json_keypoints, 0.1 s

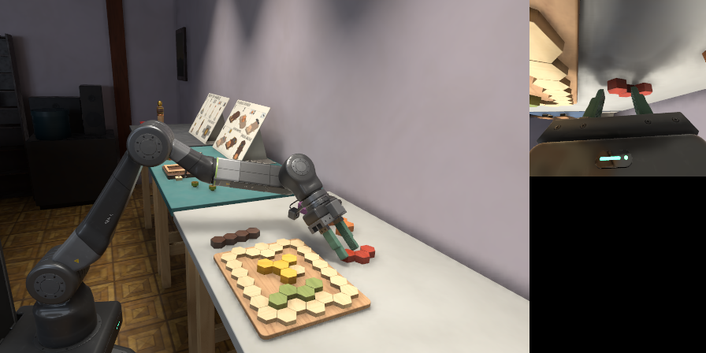R 779 -160 846, 49 -51 -71, 72 69 -1, 48. Camera 470 -857 1245, 14 95 -29, 99 -14 3
{"arm": {"points": [720.5, -99.0, 931.2, 754.3, -183.9, 846.3, 803.2, -136.8, 845.9]}}

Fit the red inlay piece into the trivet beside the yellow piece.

{"arm": {"points": [720.7, -99.2, 931.3, 768.9, -170.2, 846.2, 789.0, -150.8, 846.1]}}
